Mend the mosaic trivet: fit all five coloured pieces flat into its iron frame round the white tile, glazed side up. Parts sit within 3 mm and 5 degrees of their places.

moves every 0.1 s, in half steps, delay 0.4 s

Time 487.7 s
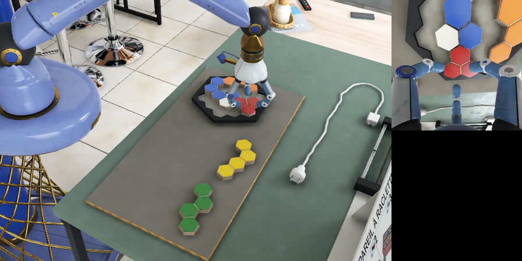C543 R539702499502600500591498542056t500464638i532517637m469517637e463606501

R492498401500540500500e508508465
R493500410500542500500t500500501
R496500422500540500500
R496500438500534503500
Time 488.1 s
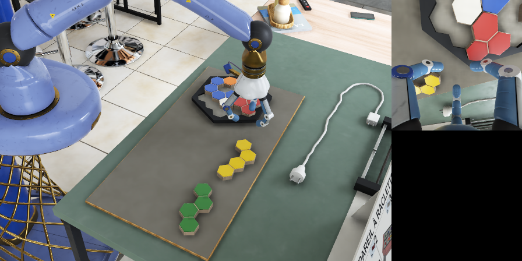C543 R538703479501600500599499513057t500464637i532518638m468518638e464606493

R495500455500528503500
R499500473500520500500
R500500487498512499500
R499500494
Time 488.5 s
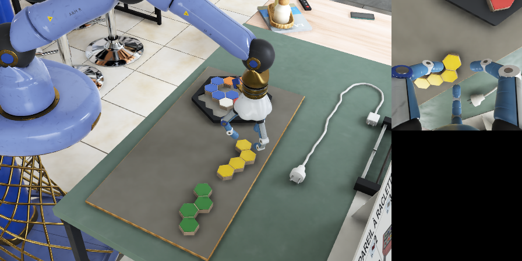C543 R536703461501600500598499482057t500464638i532518638m468518638e466609486

hold
R500498500500500500500
hold
R500500500
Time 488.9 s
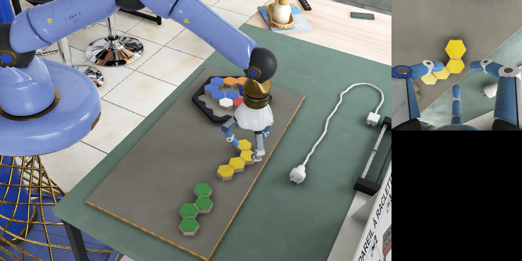C543 R536703455500600500595500469057t500464638i532518638m468518638e466610484

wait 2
R498518499t500504496i496498495m505498495
R497534500t500505495
R500536500t500504495i496498495
R500528500i496498498m503498498
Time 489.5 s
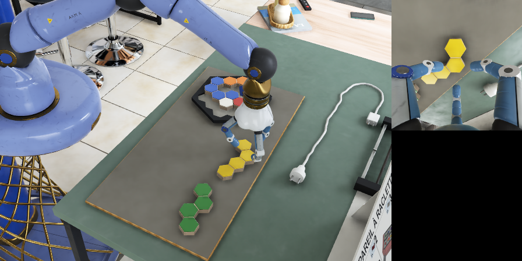C543 R536703455500600500595500469057t500464638i532518638m468518638e466610484

R498518499i496498499m503498499
R498512499t500501500i496498500m505497500
Rt500502500i496498500
Rt500503500i496498500m504497500
